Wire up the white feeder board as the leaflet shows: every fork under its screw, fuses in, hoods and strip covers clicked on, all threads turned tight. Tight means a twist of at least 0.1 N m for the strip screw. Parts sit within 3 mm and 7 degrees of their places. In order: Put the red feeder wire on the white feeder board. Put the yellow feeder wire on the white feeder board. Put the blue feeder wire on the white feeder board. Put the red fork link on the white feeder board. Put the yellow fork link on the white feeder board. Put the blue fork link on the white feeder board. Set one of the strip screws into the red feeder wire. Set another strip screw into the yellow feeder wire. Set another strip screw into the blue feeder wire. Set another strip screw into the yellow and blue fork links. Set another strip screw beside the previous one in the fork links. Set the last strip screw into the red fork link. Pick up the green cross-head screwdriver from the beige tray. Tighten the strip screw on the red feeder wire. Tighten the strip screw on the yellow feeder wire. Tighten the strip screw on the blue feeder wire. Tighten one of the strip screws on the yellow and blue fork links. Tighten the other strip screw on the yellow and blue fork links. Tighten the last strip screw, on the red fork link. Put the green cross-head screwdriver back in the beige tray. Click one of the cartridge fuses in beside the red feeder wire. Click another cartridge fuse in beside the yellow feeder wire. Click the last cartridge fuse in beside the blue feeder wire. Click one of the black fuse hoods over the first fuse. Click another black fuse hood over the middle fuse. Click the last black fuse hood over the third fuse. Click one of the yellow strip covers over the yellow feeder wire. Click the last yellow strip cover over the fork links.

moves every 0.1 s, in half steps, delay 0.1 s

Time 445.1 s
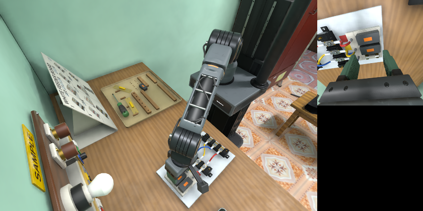C546 R521654316500600500425500434061e555570386

R474484593500526500500
R470486603500534500500
R471488601501536498500
R473492602501538498500
R473494602500538500500
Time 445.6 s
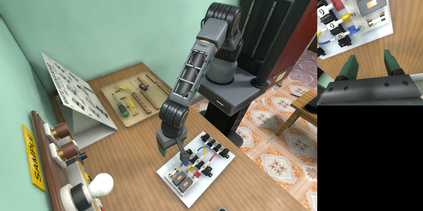C546 R514650340500600500412500453064e554554400

R473494602500538500500
R470494603503538500500
R471496601503538500500
R471498601500538500500
R473500602500538500500
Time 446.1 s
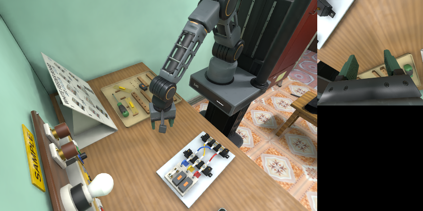C546 R506649367500600500401500486064e552545414

R471500601502538501500
R471502601503538500500
R471502601500538500500
R473504602500538500500
R471504601502536501500
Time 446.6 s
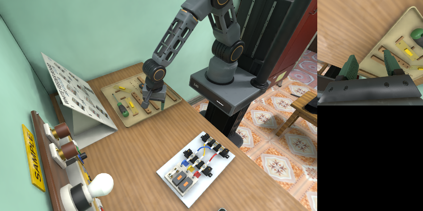C546 R498649394500600500402500521064e551540426

R471506601503538500500
R470508603501538498500
R470510603500538500500
R471512601502538501500
R472514599502538501500
